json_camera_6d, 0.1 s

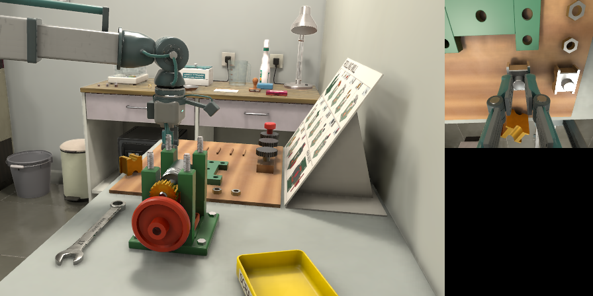R -115 24 922, -3 96 28, -15 27 -95, 15. Base. Camera 336, 3 -96 -28
{"arm": {"position": [-0.115, 0.024, 0.922], "rotation": [0.989, 0.069, -0.134, -0.148, 0.270, -0.952], "gripper": 0.015}, "base": [0.000, 0.000, 0.000]}

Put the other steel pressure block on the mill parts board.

{"arm": {"position": [-0.114, 0.028, 0.922], "rotation": [0.989, 0.069, -0.134, -0.147, 0.270, -0.951], "gripper": 0.000}, "base": [0.000, 0.000, 0.000]}
